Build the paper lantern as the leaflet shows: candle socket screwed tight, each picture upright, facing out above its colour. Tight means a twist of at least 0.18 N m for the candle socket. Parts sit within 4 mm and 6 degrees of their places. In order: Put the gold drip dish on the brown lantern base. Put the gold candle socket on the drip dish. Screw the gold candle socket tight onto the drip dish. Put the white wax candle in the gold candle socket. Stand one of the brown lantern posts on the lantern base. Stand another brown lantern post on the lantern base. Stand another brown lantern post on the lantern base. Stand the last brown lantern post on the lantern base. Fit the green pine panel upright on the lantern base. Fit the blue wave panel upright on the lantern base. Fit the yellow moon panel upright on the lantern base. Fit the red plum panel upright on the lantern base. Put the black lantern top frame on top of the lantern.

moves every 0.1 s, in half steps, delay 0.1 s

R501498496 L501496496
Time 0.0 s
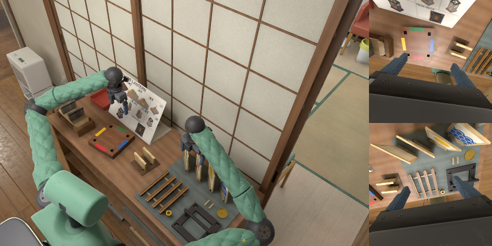C546 R523783468500600500572500431110e587782374 L425775542500600500572500431110e312775537

L501498496
R500494498
R498492498
R499490496e499498506 Le504496503
R501488496e499494504
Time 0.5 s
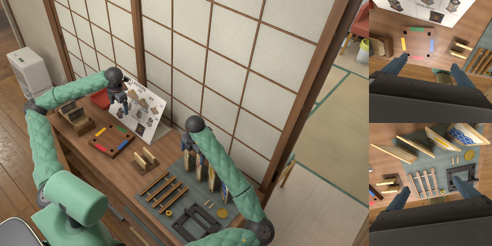C546 R522783468500600500572500431110e586782374 L425775542500600500572500431110e312775537

R501484496e499492504 Le502492502
R500484498e499492506 Le502492502
R500480498e499490506
R498480498e499488506 Le500490502
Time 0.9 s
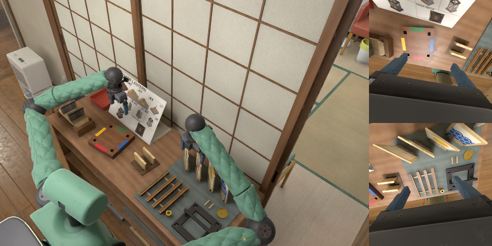C546 R523780468500600500572500431110e587779374 L425775542500600500572500431110e311773536

R499478496e499484506 Le500488500
R501474496e499482504 Le500486500
R501472496e499482506 Le500486502
R500468498e499478506 Le498482502
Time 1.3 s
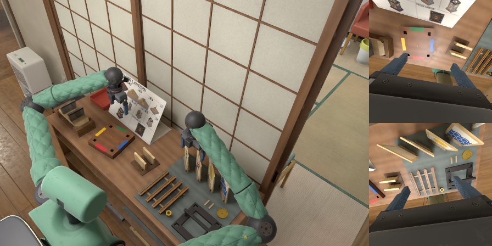C546 R523775468500600500572500431110e586774374 L425775542500600500572500431110e310770536

R500468498e499474506 Le498480500
R501468496e499476506 Le498482500
R499464496e499472506 Le498478500
R499462496e499470506 Le498478500
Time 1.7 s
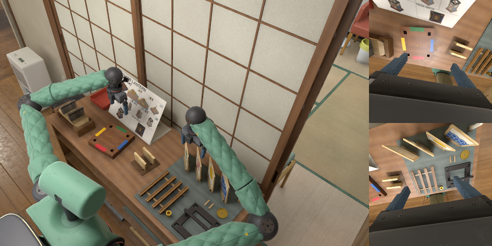C546 R523769468500600500572500431110e587768374 L425775542500600500572500431110e308766535

R501462496e499472506 Le498480502
R500460498e499468506 L500498498e498474500
R500458498e499466508 Le498474500
R501456496e499466508 Le498474500
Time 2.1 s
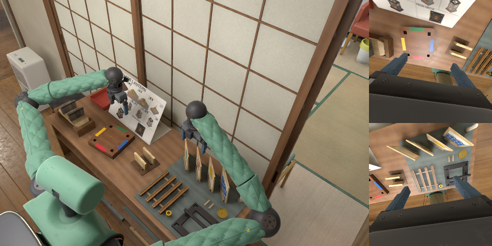C546 R523761468500600500572500431110e586760374 L425775542500600500572500431110e306760534

R501454496e499464506 Le498470500
R499454496e499464508 Le498472500
R499454496e499464508 Le500472500
R500454498e499462508 Le500470500
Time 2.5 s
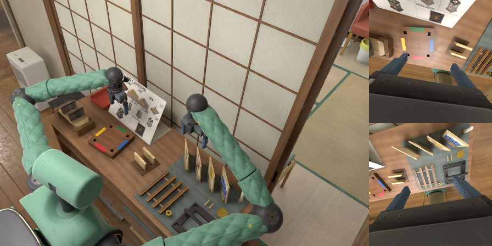C546 R523751468500600500572500431110e586751374 L425775542500600500572500431110e304754534

R500452498e499462506 Le500470500
R499456496e499466508 Le502472502
R501456496e499464508 Le502472502
R501452496e499460506 Le502468502
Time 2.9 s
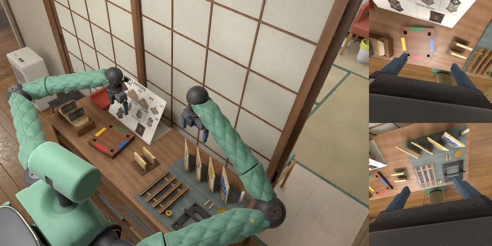C546 R522742468500600500572500431110e586742374 L425775542500600500572500431110e302747533

R501452496e499460506 Le502466500
R499456496e499464508 Le502468502
R498454498e499462508 Le502468502
R500452498e499460508 Le504466503
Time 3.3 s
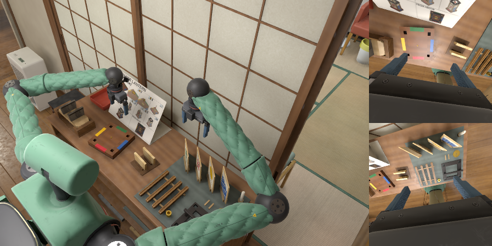C546 R523732468500600500572500431110e586732374 L425775542500600500572500431110e301740532

R501454496e499462506 Le504464503
R501452496e499460506 Le504464503
R501452496e499460508 Le506466503
R499452496e499462508 Le505466505
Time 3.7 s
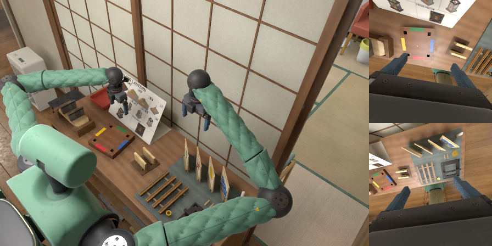C546 R523722468500600500572500431110e586722374 L425775542500600500572500431110e299732531

R499452496e499460508 Le507464505
R501454496e499460506 Le507464505
R501454496e499462506 Le507464505
R501454496e499462508 Le509464505
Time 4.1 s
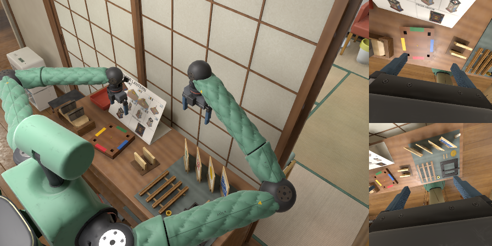C546 R523712468500600500572500431110e586712374 L425775542500600500572500431110e299724531

R499458496e499464508 Le509466505
R499460496e499464506 Le509466505
R501460496e499464506 Le511466506
R501462496e499470506 Le511470508
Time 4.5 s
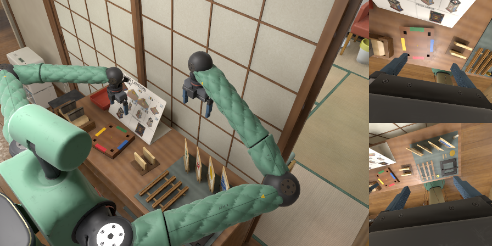C546 R522703468500600500572500431110e587702374 L425775542500600500572500431110e299716531

R499462496e496470510 Le513474506
R499464496e499472508 L499494496e513476506
R501466496e499474508 Le511476508
R501466496e499476508 Le513476508
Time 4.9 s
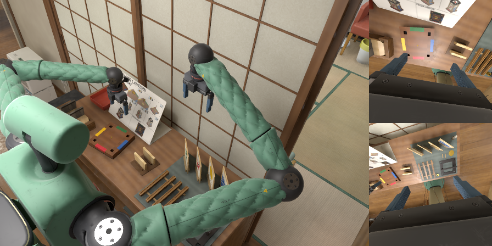C546 R522696468500600500572500431110e587695374 L425775542500600500572500431110e299709531

R499470496e496478510 Le515480508
R499472496e497480508 Le515482506
R501474496e499484508 Le513486508
R501474496e499484508 L500494498
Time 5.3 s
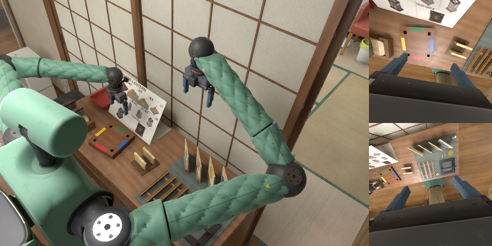C546 R522690468500600500572500431110e587689374 L425775542500600500572500431110e299704531

R499478496e499486508 Le513486508
R499482496e499490506
R501482496e496488510
R501486496
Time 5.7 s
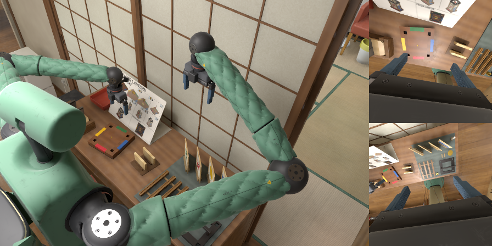C546 R522685468500600500572500431110e587684374 L425775542500600500572500431110e300701532

R501486496e499496508 Le513494508
R499490496
R499492494
hold
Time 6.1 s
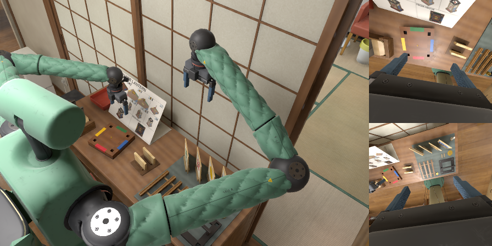C546 R523683468500600500572500431110e587682374 L425775542500600500572500431110e300699532

hold
hold
R510496487500502500500e505486483 L501498482500500500460
R522496473500506500500e509464457 L500502464
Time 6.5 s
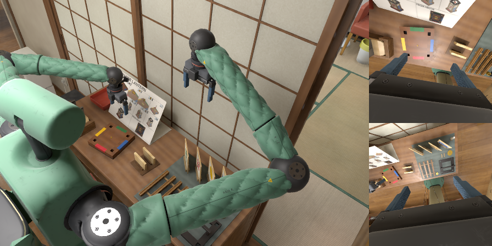C546 R522683468500600500572500431110e587682374 L425775542500600500572500431110e300700532

R542494450502512500500e513440417 L500510435502502500500
R559496432502518500500e514430387 L506516412502504500500
R569494420500520500500e507428376 L521520402500504500500
R573496418500520500500e501438377 L539526403498504500500
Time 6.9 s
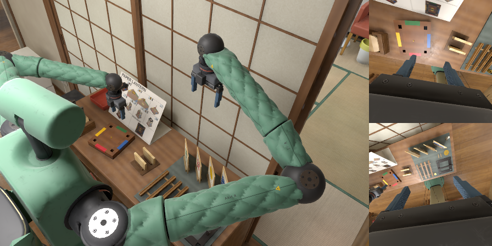C546 R531683459500600500566500425110e590670355 L425778530500600501571500430070e301701532

R575496423500520500500e500472393 L556532414498506500500
R576498425500522500500e503506405 L567536421
R574500425500522500500e501522413 L572534428500504500500e611528543
R573498420500522500500e499524413 L576534429500504500500e619528543
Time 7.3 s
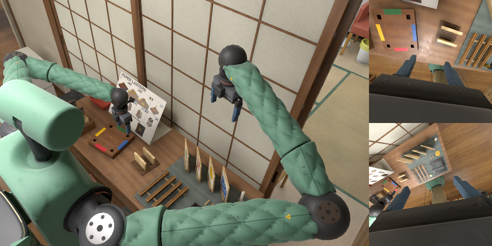C546 R547683442500600500553500415110e590662328 L436785511500600500569500428070e316705540

R569496420500520500500e496524418 L575530431500504500500e620532535
R572494416500520500500e492526418 L578532429500504500500e625540528
R572494416500522500500e492526424 L578532429500504498500e626540522
R571496418500522500500e489524427 L577532431500504498500e625538515
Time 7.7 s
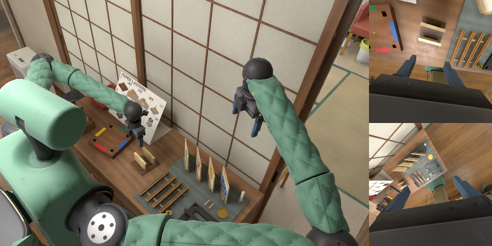C546 R564683425500600500539500408110e589667307 L454793496499600500567500426070e341712547

R573498420498522500500e486524431 L577534433500504500500e626540507
R573498422498520498500e485524437 L579534435500504500500e625542501
R570496424500520498500e483524441 L579534435500504498500e623542493
R566496427500520500500e484520449 L575532435498504498500e616540486
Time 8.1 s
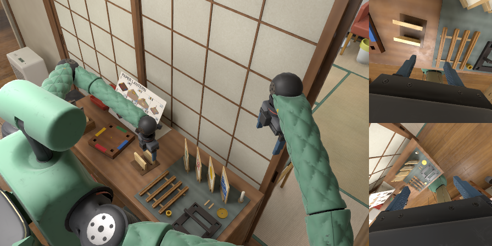C546 R580683407500600500524500403110e585673289 L471801481499600500564501424070e369721549

R557494434500518500500 L577532433498504498500
R543496446498514498500 L575532435500504500500
R528496466498510498500 L575532437500504500500
R515496480500506500500 L577534437500504498500e609536464
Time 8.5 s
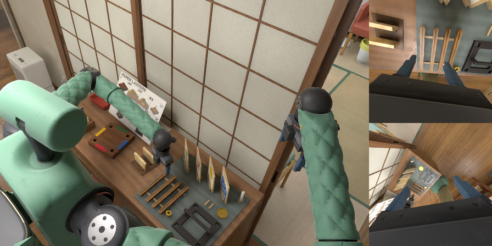C546 R594683393500600500511500401110e581677277 L489808467499600500562500422070e393730545

R505496493 L575534437500504498500e605534460
L575532435500504498500e602534455
L575532435500504498500e599534451
L575532435500504498500e595534446
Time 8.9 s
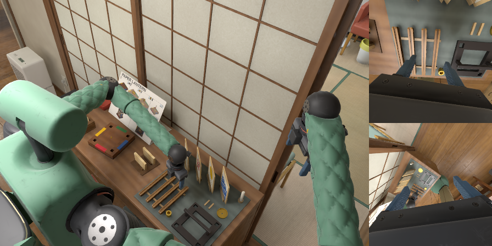C546 R597683390499600500508500400110e580678275 L506817452499600500560500420070e416737537

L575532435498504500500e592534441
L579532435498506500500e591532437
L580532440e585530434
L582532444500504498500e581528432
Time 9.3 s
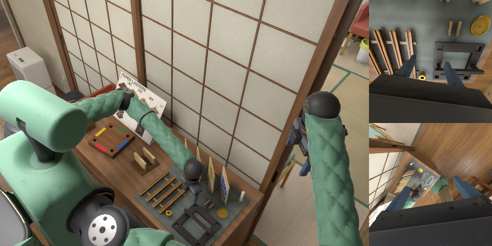C546 R597683390499600500508500400110e580678275 L524824438499600499557500418070e436744525

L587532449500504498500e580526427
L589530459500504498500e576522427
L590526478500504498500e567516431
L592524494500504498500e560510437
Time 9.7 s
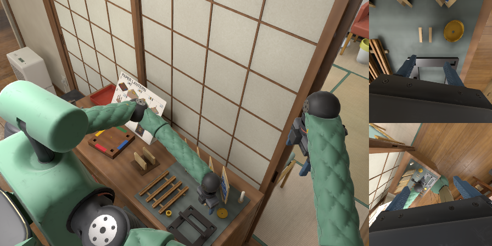C546 R597683390499600500508500400110e580677275 L543832427499600499555500416070e452749510

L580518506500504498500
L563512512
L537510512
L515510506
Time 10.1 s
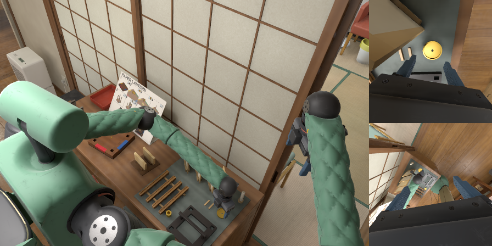C546 R597683390499600500508500400110e580677276 L561837427499600500552500415070e462750500

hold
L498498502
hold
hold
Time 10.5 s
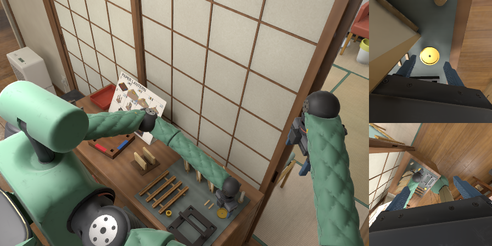C546 R597683390500600500508500400110e580677276 L564839428500600500552500415070e463751498

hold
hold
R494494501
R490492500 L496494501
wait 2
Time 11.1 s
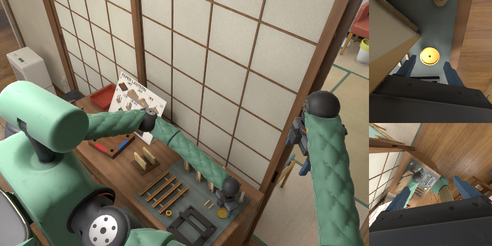C546 R596683390499600500508500400110e580677276 L564839428500600500552500415070e463751498

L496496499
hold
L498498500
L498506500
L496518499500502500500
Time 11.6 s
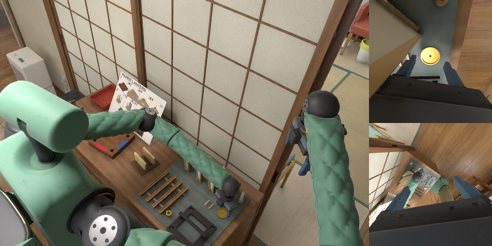C546 R596683390499600500508500400110e580677276 L563839428500600500552500415070e463751498

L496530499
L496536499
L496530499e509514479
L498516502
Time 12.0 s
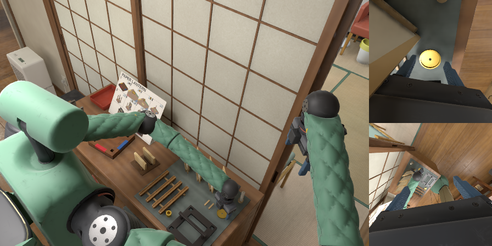C546 R596683390500600500508500400110e580677276 L563845428499600500552500414070e463754496

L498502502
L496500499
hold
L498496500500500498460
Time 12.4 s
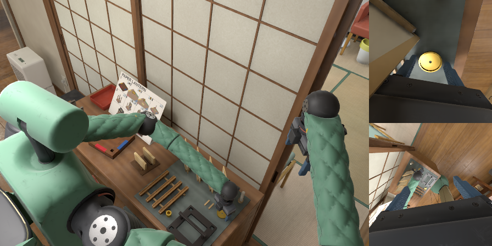C546 R596683390499600500508500400110e580677276 L563848428499600500552500414070e463754496

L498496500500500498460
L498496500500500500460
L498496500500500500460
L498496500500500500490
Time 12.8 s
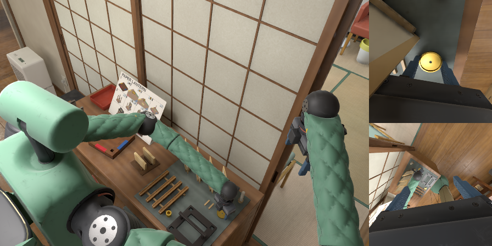C546 R596683390500600500508500400110e580677276 L563848428500600500552500414054e463754496

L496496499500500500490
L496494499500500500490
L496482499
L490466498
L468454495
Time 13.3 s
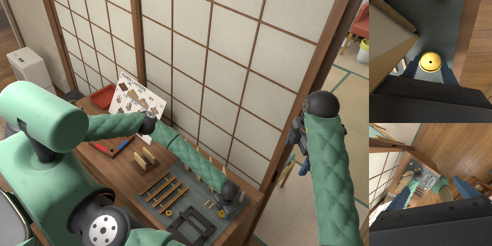C546 R596683390499600500508500400110e580677276 L563845428500600500552500414054e463754496

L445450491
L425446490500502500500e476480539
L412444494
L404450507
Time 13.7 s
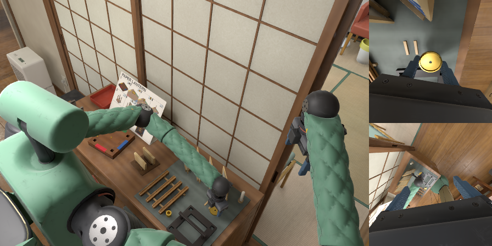C546 R596683390499600500508500400110e580677276 L550835426501600500551500414054e457750505

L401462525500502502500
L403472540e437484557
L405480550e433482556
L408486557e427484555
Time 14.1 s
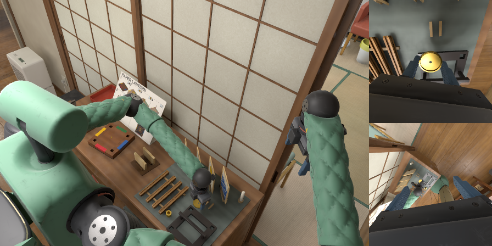C546 R596683390500600500508500400110e580677276 L530827432500600500550500413054e444746518

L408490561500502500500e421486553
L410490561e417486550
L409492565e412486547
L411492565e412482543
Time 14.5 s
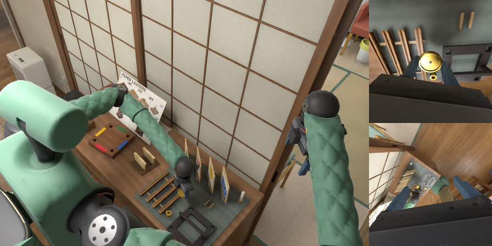C546 R596683390499600500508500400110e580677275 L510825446501600500549500413054e425742531

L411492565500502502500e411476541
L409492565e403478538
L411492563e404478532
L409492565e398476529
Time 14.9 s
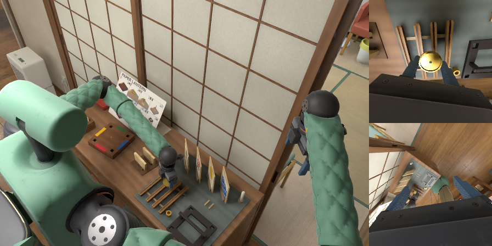C546 R596683390500600500508500400110e580677275 L491824460500600500549500413054e403737541

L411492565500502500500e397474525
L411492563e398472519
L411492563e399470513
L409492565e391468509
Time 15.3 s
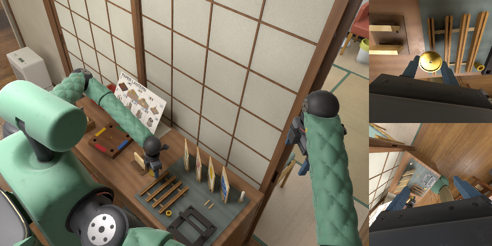C546 R596683390500600500508500400110e580678275 L472823474500600500548500412054e379731547

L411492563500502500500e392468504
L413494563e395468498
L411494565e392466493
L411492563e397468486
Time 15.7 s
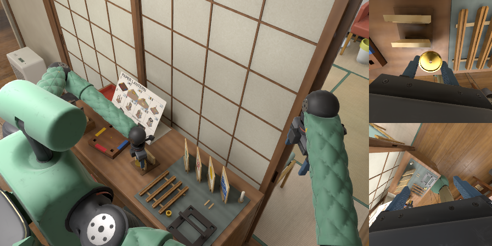C546 R596683390500600500508500400110e580678275 L453822488500600500547499412054e353723547

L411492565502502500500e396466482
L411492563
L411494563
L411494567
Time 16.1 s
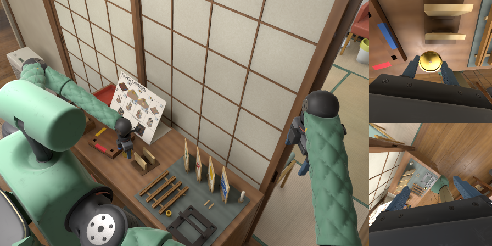C546 R596683390499600500508500400110e580678275 L434820502500600500546500411054e328716543

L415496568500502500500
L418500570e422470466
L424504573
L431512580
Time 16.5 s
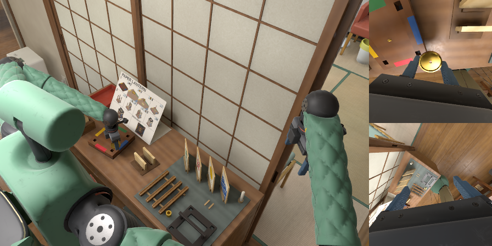C546 R596683390500600500508500400110e580678275 L416820517501600500545500411054e306709534

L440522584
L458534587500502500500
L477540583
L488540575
